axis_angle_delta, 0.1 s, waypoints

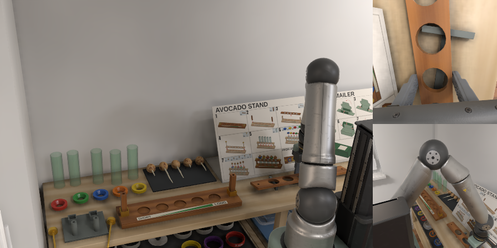R -178 -371 26, 0 0 -100, -6 100 0, 58. Base. Camera 765 865 985, -30 -84 -45, -95 33 3

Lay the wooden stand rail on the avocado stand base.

position: 0.9 -0.3 4.0; gripper: 4.8
base: 0.0 0.0 0.0
